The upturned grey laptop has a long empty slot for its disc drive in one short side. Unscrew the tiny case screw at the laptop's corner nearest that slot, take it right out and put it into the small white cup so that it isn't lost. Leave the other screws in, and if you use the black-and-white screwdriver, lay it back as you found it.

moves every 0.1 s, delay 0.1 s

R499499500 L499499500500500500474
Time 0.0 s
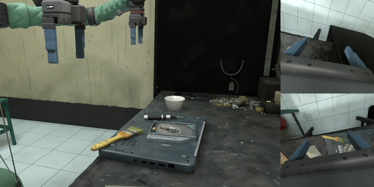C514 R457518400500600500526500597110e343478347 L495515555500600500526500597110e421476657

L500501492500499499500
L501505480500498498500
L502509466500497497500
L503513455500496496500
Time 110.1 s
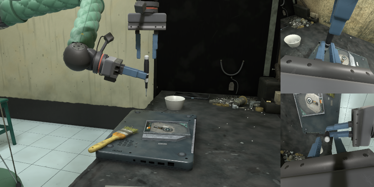C514 R505517442500600500400500500036e389470389 L505534443596527500500500400015e438454551

R480480478 L500498501492497502500
R472489467 L501500500486495505500
R468492461e477502471 L502501500481493507500
R467493461e474501471 L502501500478491508500
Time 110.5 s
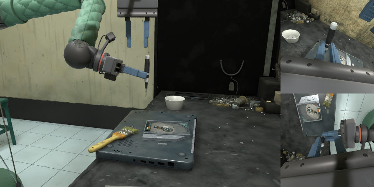C514 R495511429500600500400500500036e379468377 L505535442595533501507482402015e439459555

R467492462 L502500501477491508500
R467493463 L502500501477491507500e505526507
R467492463 L503499500478490507500
R467492462 L502501500478489508500
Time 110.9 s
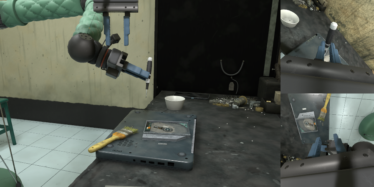C514 R482509413501600500400501500036e365468363 L507535442590543502524453415015e441467559

R467494462 L501502500479489508500
R467494461500500501500e471503479 L502501500479488507500e501523500
R467493462e472502481 L502501500479487507500
R470492466e474501484 L502501500479487507500
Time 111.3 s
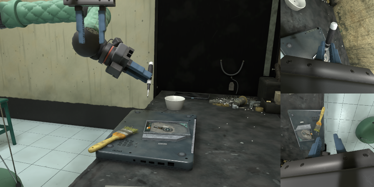C514 R469507396500600500400500500036e350468352 L508536441585553502543433439015e442474562

R475494471 L501502501480487508500
R484496482 L502503501481486507500
R492497492 L502503500481485507500
L501504499481484507500
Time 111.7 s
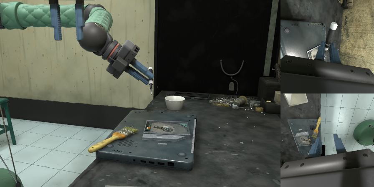C514 R462506387500600500400500500036e342468347 L508538441578562503560425471015e443483563

L501504500482484507500
L501504500482484507500e497522492
L501504500482484507500e497521492
L501504500483483507500e497520488
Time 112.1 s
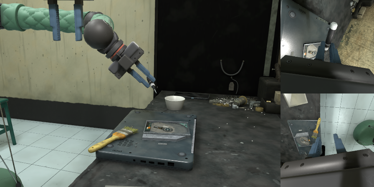C514 R462505386500600500400500500036e342468347 L509540441571570503570429506015e442491563

L501506500484482508500
L502505500485481507500
L502506500484481507500
L501506500485481507500
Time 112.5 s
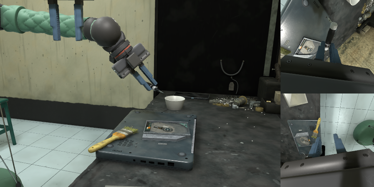C514 R462506387500600500400500500036e342468347 L510544440562578504570442541015e441498561

L500507500485481507500
L500507500486480507500
L501509500487479507500e493516483
L501508500488479507500e493514481
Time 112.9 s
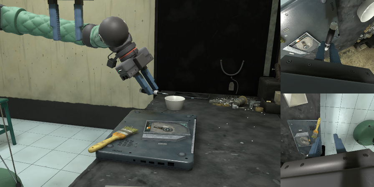C514 R462506387500600500400500500036e342468347 L511547440553585504559460570015e440505558

L501508500488479507500e493514481
L500509500489478507500e492515481
L501509500489478506500e492515481
L501510500490478506500e492513480
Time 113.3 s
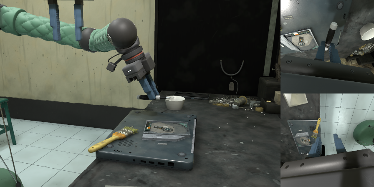C514 R462506387500600500400500500036e342468347 L512552439543590504536478591015e438510553

L501510500491477507500
L500511500492477507500
L500511500492477506500
L501511500492479506500
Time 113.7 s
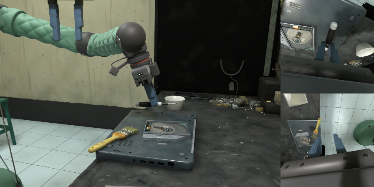C514 R462506387500600500400500500036e342468347 L513557439532594505505493600015e435515548

L500511500493482505500
L500512501495487504500
L499512501498493502500
L499511501
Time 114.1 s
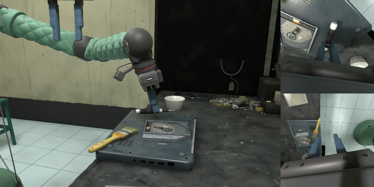C514 R462506387500600500400500500036e342468347 L513563439526597504485500599015e433519545

L499509501
L499506501
hold
hold
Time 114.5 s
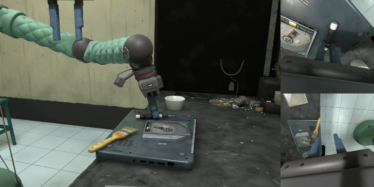C514 R462506387500600500400500500036e342468347 L513566439526596504485499599015e433520545

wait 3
R499498501
hold
hold
R499498501 L499499501499500500520
hold
L499499501500500500500
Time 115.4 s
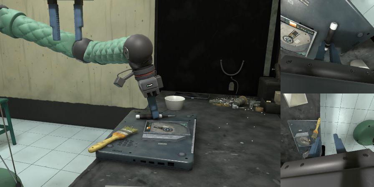C514 R462506386500600500400500500036e342468347 L513566439526597504485500599031e433521545

hold
hold
hold
L499495502
L500489501
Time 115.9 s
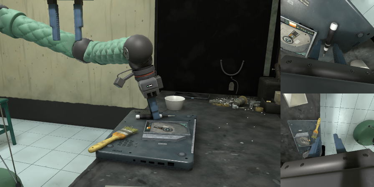C514 R461506386500600500400500500036e342468347 L513566438526597504485500599035e433520545

L499483501
L498478501e501487491
L492478506
L483480513
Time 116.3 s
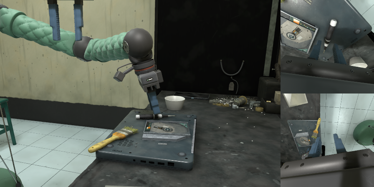C514 R462506386500600500400500500036e342468347 L512559439526596504485500599035e434517547

L478485517
L478489517
L483493512
L491497506
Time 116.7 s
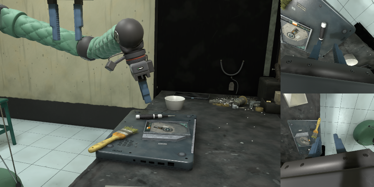C514 R461506386500600500400500500036e342468347 L504554445526596504485500599035e436520556

hold
hold
L499498501
L496499504500502501466
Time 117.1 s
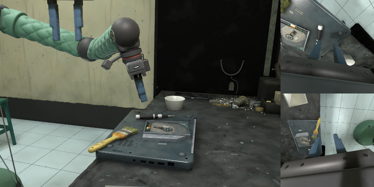C514 R462506386500600500400500500036e342468347 L503554445526597504485500599035e436520557

L491501508500505503500
L486503512500509506500
L482505515500512509500
L480507518500513510500
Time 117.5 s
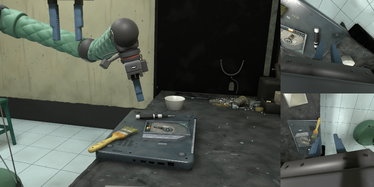C514 R462506386500600500400500500036e342468347 L499555448520598502495499600000e436523562

L478508518501514510500e499508513
L478507518501514509500
L479506518501514510500
L483509515501511508500
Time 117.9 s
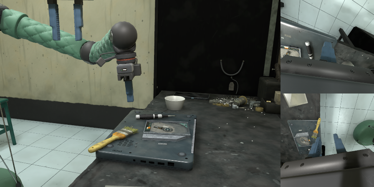C514 R461506386500600500400500500036e342468347 L490559455507600500515499599000e436526570

L489513510500507505500
L495516505500503503500
L499518503
L500517501500500500500
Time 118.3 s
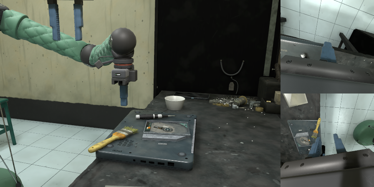C514 R462506386500600500400500500036e342468347 L486565458500600500524500597000e434530572

L500515501
L500508501
hold
hold
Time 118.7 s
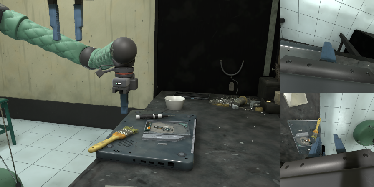C514 R462506386500600500400500500036e342468347 L486571459500600500524500597000e433533573

hold
hold
hold
L499499500
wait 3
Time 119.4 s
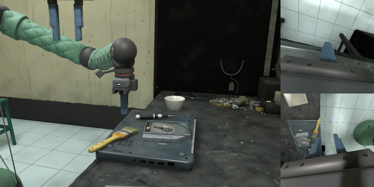C514 R462506386500600500400500500036e342468347 L486571458500600500524500597000e433533572

L502498500
L505498499
L509498499500501500500
L512498500500502500500
L514498501500504500500
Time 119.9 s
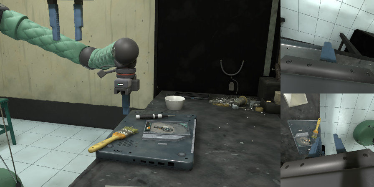C514 R462506386500600500400500500036e342468347 L489571458500600500525500597000e434531570

L516498502500504500500
L514499502500504500500
L511499501500503499500
L506499501499502499500
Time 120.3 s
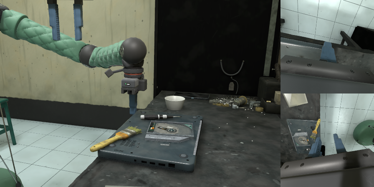C514 R462506386500600500400500500036e342468347 L495571458500600501530500595000e434529568

hold
hold
L500499501
L499499501
L497496502e501497495
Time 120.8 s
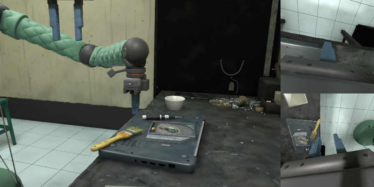C514 R461506386500600500400500500036e342468347 L496571458500600500531500595000e434529569

L493490503500500500540
L490478506
L488468508
L487460510
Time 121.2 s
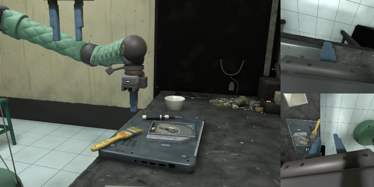C514 R462506386500600500400500500036e342468347 L493566459500600500531500595019e436527572

L487457511
L488456512e508476508
L488456512e513460513
L490462511e512458512
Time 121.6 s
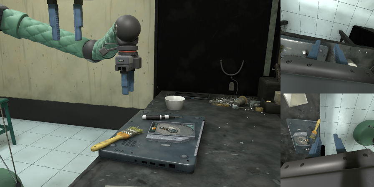C514 R462506386500600500400500500036e342468347 L488548463501600500531500595040e439516579

L492470509e507472506
L495483505
hold
L499499501
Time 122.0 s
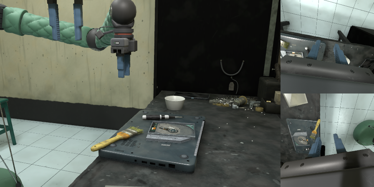C514 R461506386500600500400500500036e342468347 L485538466501600500531500595040e441509582

hold
hold
hold
hold
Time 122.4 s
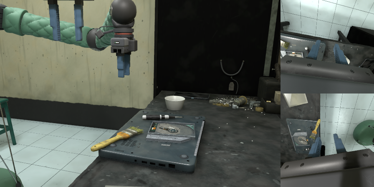C514 R462506386500600500400500500036e342468347 L486538466500600500531500595040e441509582

hold
hold
hold
hold
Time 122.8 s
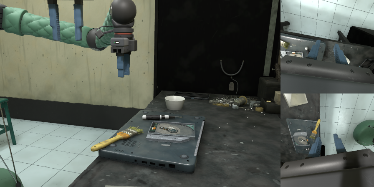C514 R462506386500600500400500500036e342468347 L486539466500600500531500595040e441509582

hold
hold
hold
hold
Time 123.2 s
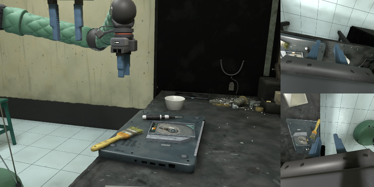C514 R462506386500600500400500500036e342468347 L486539466500600500531500595040e441509582

done
